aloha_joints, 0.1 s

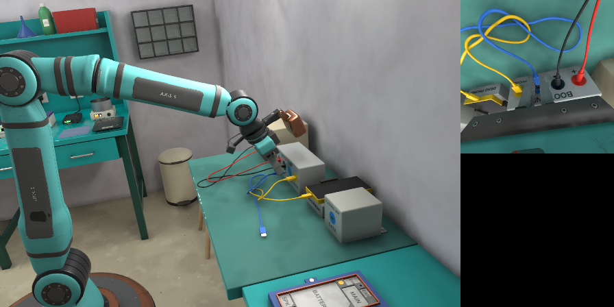R joints 4 1 110 2 44 -5, 738 -42 57, 42 0 -91, 0 100 0, 11. Camera 430 -987 529, 17 91 -38, 97 -22 -10
[0.072, 0.012, 1.920, 0.040, 0.769, -0.094, 0.10]

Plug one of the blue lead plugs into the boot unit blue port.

[0.072, 0.013, 1.920, 0.040, 0.769, -0.093, 0.00]
